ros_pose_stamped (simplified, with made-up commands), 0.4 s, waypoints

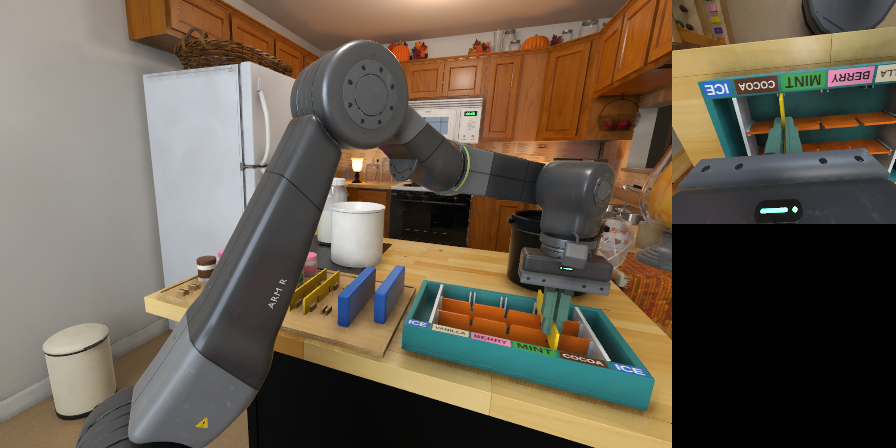R 628 -143 68, 0 0 -100, -51 86 0, 3. Base. Camera 66 -331 337, 56 80 -22, 82 -57 2
pose: {position: {x: 0.6281, y: -0.1433, z: 0.0676}, orientation: {x: -0.267, y: 0.964, z: 0.000, w: 0.002}}
gripper: {position: 0.0033}
base: {forward: 0.0000, left: 0.0000, turn_left: 0.000}

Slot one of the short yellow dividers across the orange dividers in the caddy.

pose: {position: {x: 0.6281, y: -0.1433, z: 0.0576}, orientation: {x: -0.267, y: 0.964, z: -0.001, w: 0.002}}
gripper: {position: 0.0004}
base: {forward: 0.0000, left: -0.0001, turn_left: 0.000}
